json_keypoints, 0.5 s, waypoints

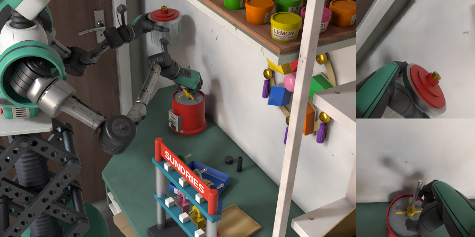R 569 -48 169, 11 41 -90, 97 -25 1, 30, tips 15 16 124, 15 78 125, 6 44 74, -10 40 65, -21 39 59. L 528 133 356, 99 -10 -11, -10 -100 0, 96, tips 14 15 122, 20 -111 120, 3 -109 125, -13 -109 121, -29 -103 103. Base. Camera 72 -1568 1147, 24 79 -57, 96 -29 0
{"right": {"points": [555.8, -97.0, 277.2, 545.0, -41.4, 168.4, 593.6, -54.0, 168.8], "thumb": [14.8, 15.5, 123.9], "index": [15.2, 78.1, 125.3], "middle": [6.3, 43.5, 74.1], "ring": [-10.0, 40.1, 65.3], "little": [-21.4, 38.7, 59.3]}, "left": {"points": [408.8, 144.3, 369.0, 521.8, 74.8, 355.8, 533.3, 190.2, 356.1], "thumb": [14.0, 14.8, 121.6], "index": [19.9, -110.9, 120.3], "middle": [3.3, -109.4, 125.1], "ring": [-13.4, -108.7, 121.0], "little": [-29.1, -103.4, 102.8]}, "base": [0.0, 0.0, 0.000]}

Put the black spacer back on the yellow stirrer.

{"right": {"points": [567.1, -182.8, 280.2, 557.0, -132.4, 169.0, 605.1, -147.0, 169.3], "thumb": [15.2, 15.7, 123.8], "index": [14.6, 77.7, 125.3], "middle": [6.3, 43.5, 73.7], "ring": [-10.1, 40.2, 65.7], "little": [-21.0, 38.7, 59.0]}, "left": {"points": [407.7, 144.1, 370.2, 520.7, 74.8, 357.0, 532.2, 189.7, 357.4], "thumb": [12.1, -13.2, 126.6], "index": [20.5, -106.1, 122.4], "middle": [6.0, -95.4, 126.9], "ring": [-12.5, -101.4, 123.1], "little": [-28.7, -101.9, 103.4]}, "base": [-0.1, -0.1, 0.000]}
